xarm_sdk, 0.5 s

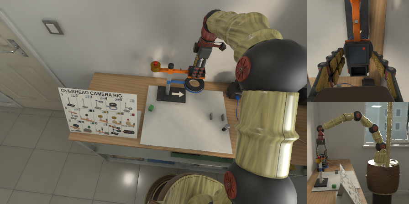R 673 213 1102, -1 3 -100, 96 27 0, 72. Camera 43 219 1729, 48 19 -86, 36 -93 0
arm.set_servo_cartesian([672.7, 212.5, 1102.1, -179.9, -1.6, 105.4])
arm.set_gripper_position(460)

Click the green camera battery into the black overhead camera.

arm.set_servo_cartesian([664.3, 216.3, 1130.5, -179.8, -1.5, 104.9])
arm.set_gripper_position(332)
